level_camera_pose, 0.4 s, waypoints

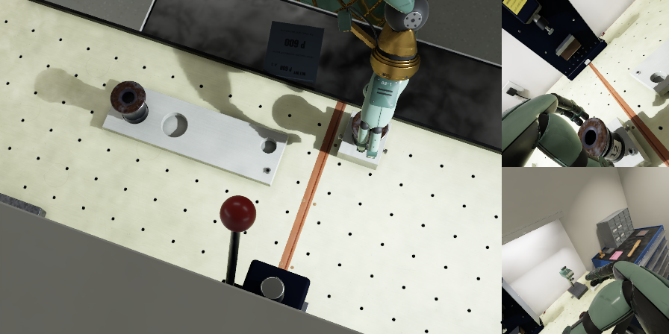R -70 742 711, 17 36 -92, -98 9 -15, 81, tips 13 -10 103, 18 89 104, 3 90 105. L 138 1094 380, 0 100 -1, 21 1 98, 62, tips 14 0 104, 18 -74 106, 3 -75 105. Camera 1182, -3 96 28, 100 3 0
R482685428517536408402509485081t500500500i500500500m500500500 L535773345500600499521501598062t500500500i500500500m500500500

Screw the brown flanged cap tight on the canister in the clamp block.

L535773345501600500482500598059t499497500i500499500m500499500
